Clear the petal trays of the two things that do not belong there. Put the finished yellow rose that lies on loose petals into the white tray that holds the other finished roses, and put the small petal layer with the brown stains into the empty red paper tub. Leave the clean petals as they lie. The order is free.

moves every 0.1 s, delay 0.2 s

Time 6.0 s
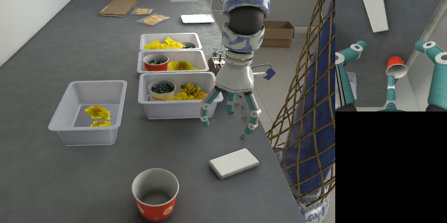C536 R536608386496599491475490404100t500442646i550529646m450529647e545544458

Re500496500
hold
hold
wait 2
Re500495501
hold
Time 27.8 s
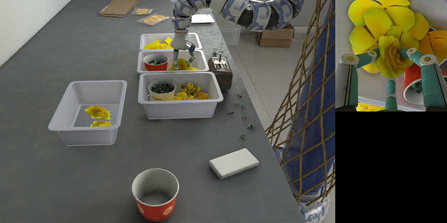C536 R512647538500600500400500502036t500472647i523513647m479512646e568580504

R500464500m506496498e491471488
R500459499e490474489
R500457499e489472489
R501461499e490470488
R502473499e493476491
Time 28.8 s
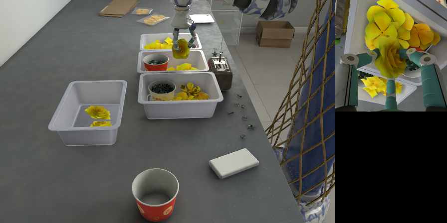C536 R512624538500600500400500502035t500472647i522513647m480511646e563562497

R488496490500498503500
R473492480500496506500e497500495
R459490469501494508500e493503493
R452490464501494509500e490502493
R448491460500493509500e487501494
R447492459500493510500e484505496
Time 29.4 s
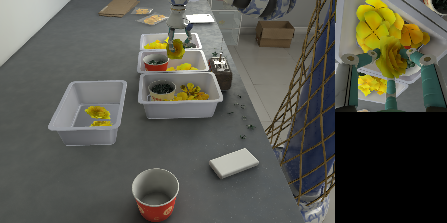C536 R505622533495600501400495499035t500472647i522512647m480511646e561562496

R446494460500493510500e483507498
R445496459500493510500e482505498
R445498460499493510500
R446499458499493510500
R447500459499493510500
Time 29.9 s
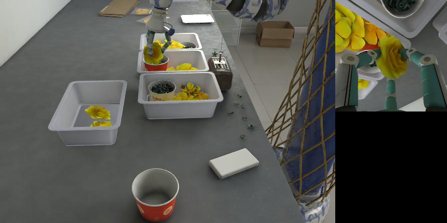C536 R481620516483599501402483489035t500472647i522512647m480511646e554564494

R446499459499493511500e475507505
R446499459499493511500
R445498460499493511500
R446499460499493510500
R446499459499492510500
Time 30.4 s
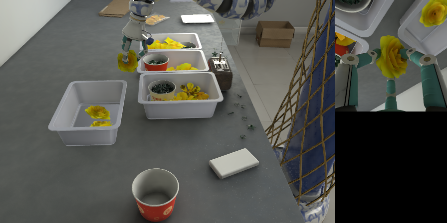C536 R457620498470595499407471479035t500472647i522512647m480511646e543566496

R446500460499492510500
R448504461499493510500
R455517467499494508500
R463533473499496506500
R477548482498497504500
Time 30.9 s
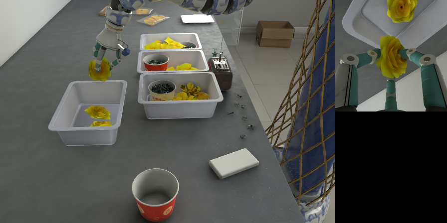C536 R434621481459591496414459470035t500472647i522512647m480511646e527564501

R488558492
R496555497
R500547500
R501535499
R501526499
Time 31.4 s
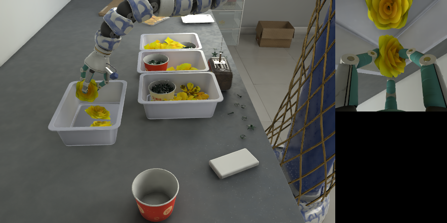C536 R423640474454589494417455467035t500472647i522512647m480511646e515569507

R502517499
hold
hold
hold
Rm506497498
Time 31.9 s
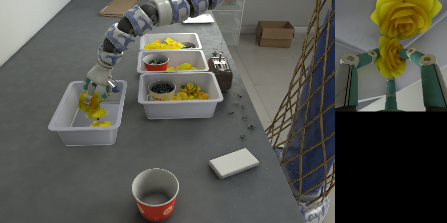C536 R423651474454588493417454467035t500472647i522512647m480511646e513573509

Rt500497500i499500499m499501500
Rt500481501i516509501m483510502
Rt500469501i529517500m469518501
Rt500471499i529517498m470518499
Ri519511498m480512498
Rt500494499
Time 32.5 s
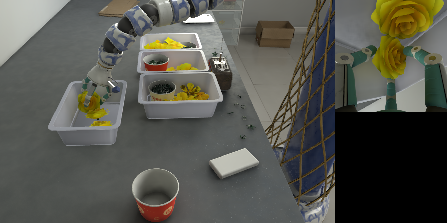C536 R423651474454588493418454467069t500454648i536520649m465520648e514574509

hold
Rm499500500
hold
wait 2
R501483500
R502465500
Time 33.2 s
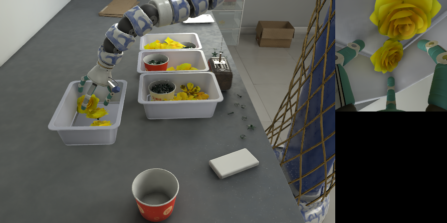C536 R423651474454588493418454467110t500437647i554531647m445531647e514574509

R505448500
R512443500
R521446503501500500500
R534457505501500499500
R547473509502499496500
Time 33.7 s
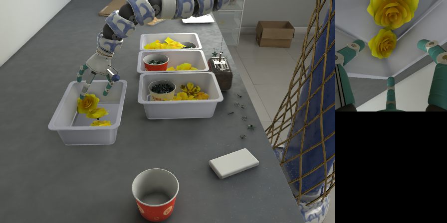C536 R424637474453588492418454467110t500437647i554531647m445531647e518570506

R555483510503498494500
R562494513504496491500
R565498512504496490500
R566501513504496490500
R566501512504496489500
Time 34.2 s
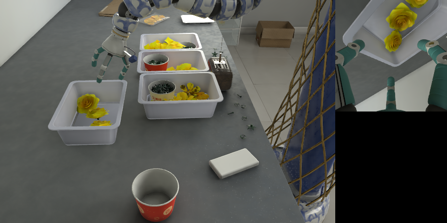C536 R440624478457590492417457465110t500437647i554531647m445531647e537569496

R567502511504496489500
R566501511504495489500e539495484
R565501512504495490500
R567502512504495489500
R566502512504496489500
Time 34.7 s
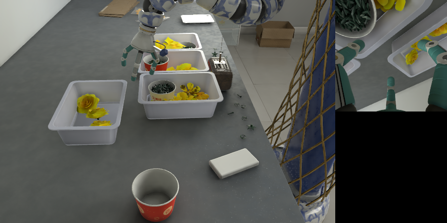C536 R469625484471595494414471458110t500437647i554531647m445531647e556569488

R566500511503496489500
R565500511503496490500e537497491
R565500512504495490500e537494491
R561501511504495489500e533493492
R554501509504495489500e526491492
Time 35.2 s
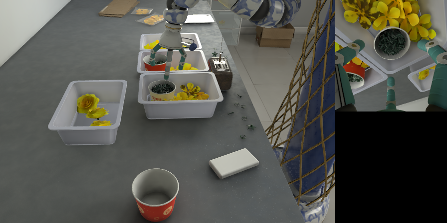C536 R497626490485599496414485451110t500437647i554531647m445531647e573568484

R539501506503496491500e517492494
Re508494496
R509500501
hold
R501499499
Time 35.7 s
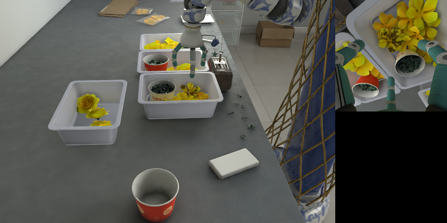C536 R520627494499600500416499445110t500437647i554531647m445531647e584565481

Rt500502500i499499500m501500500
R500507499501501501500t500512500i489494500m510494500
R500519500503502503500t500512500
R500530500504502504500i490494500m510494500e514521506
R500535500505503505500t500504500i496498500m504498500e515531509
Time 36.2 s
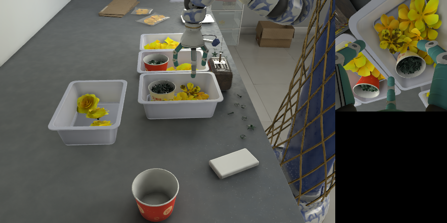C536 R521627494500600500416500445108t500439647i554531647m446531647e584565481

R499536500505503506500t500503500i497498500m504498500
R501536500505503505500t500495500i496498500m504498500
R502534500t500502500i491495499m510494499
R501530499t500503500i497499500m503499500
R501525499500500501500t500509499i495497499m505497499
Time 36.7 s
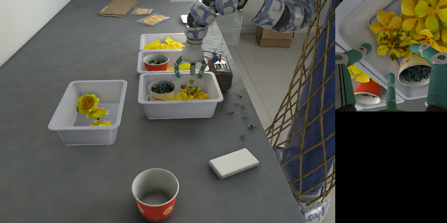C536 R520642495494599508414499449082t500450647i542524647m458524647e590576484

R501522499t500501500i505503501m496503501
R501515500m496503500
R501508500
Ri502501500m498501500
hold
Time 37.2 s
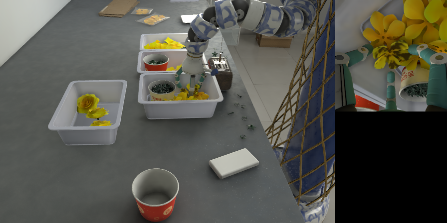C536 R520653495492599509414498449077t500453647i540523647m461523647e592582487

Rm499500500
hold
hold
hold
R500500501
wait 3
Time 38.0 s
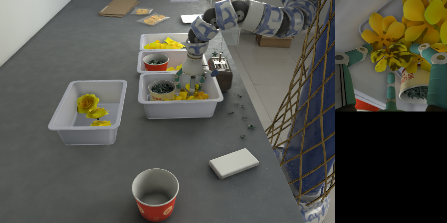C536 R520653495492599509414498449080t500452647i542524647m459524647e592582487

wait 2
Rt500501500i499499500m501499500
R504502498500500501500t500505500i496497500m504497500
R506503497e508505502
R506503497t500505500i496498500m504497500
Rt500505500i495498500m504498500
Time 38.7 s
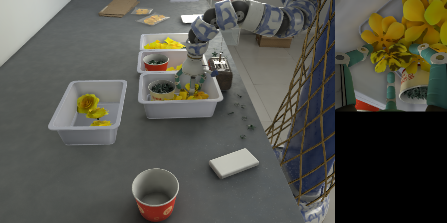C536 R520654495491599509414497449075t500455647i540523647m461523647e592582487

Rt500505500i495497500m504498500
Rt500505500i495497500m504498500
Rt500505500i495497500m504498500
Rt500506500i495497500m504498500
Rt500506500i495497500m504497500
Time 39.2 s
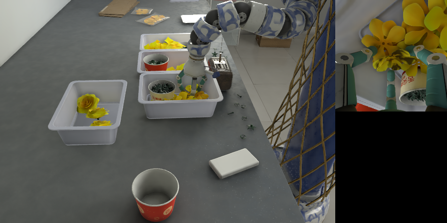C536 R521654494491599509414497449061t500462647i533519647m466520647e594584488

Rt500506500i495497500m504497500
Rt500506500i495497500m504497500
Rt500506500i495497500m505498500
Rt500506500i495497500m505498500
Rt500506500i495497500m505498500
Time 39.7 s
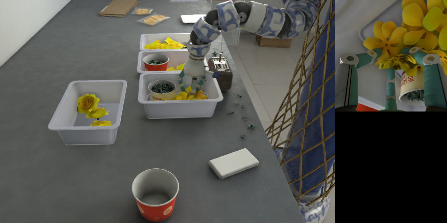C536 R521654494491599509414497449044t500472647i526515647m472516647e594584488

Rt500506500i495497500m504497500
Rt500506500i495497500m504497500
Rt500506500i494497500m504497500
Rt500506500i494497500m505498500
Rt500506500i494497499m505498500
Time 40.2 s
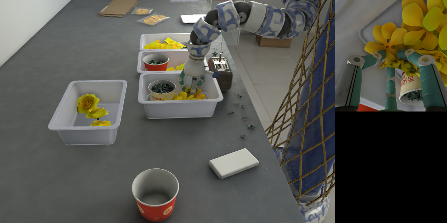C536 R521654494491599509414497449027t500481647i519511647m479512647e594584488

Rt500506500i494496499m505498500
Rt500506500i495497500m504497500
Rt500506500i496497500m504497500
Rt500506500i495497500m505497500
Rt500506500i495497500m505497500
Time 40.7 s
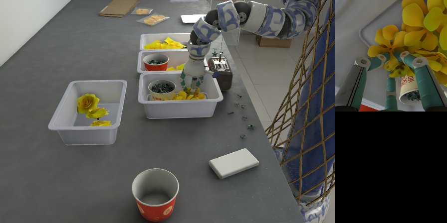C536 R521654494491599509414497449010t500490647i511506647m485509647e594584488

Rt500507499i495497499m505497499
Ri494496499m505497500
Rt500504498i493495498m505497499
Ri497497498m506496499
Rm505497499
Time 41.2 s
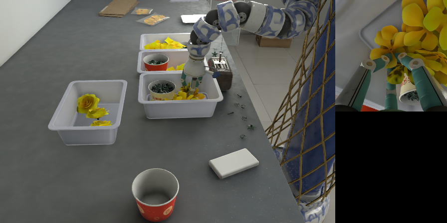C536 R521654494491599509414497449002t500495649i507506649m490506648e594584488

Rt500508496i492494495m507496496
Rt500511494i487492492m511494493
Rt500514493i484490490m514492491
hold
hold
hold
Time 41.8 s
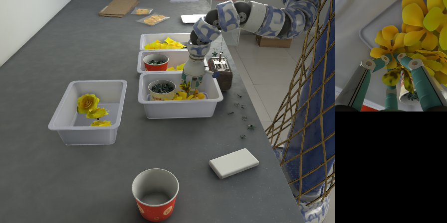C536 R521654494491599509414497449000t500495648i506505648m491506648e594584488

hold
hold
hold
hold
hold
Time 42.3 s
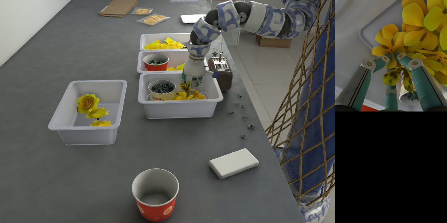C536 R521654494491599509414497449000t500495648i506504648m491506648e594584488

hold
hold
hold
hold
hold
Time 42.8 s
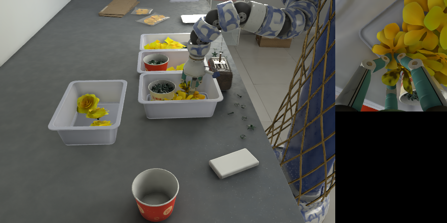C536 R521654494491599509414497449000t500495648i506505648m491506648e594584488

hold
hold
hold
hold
hold
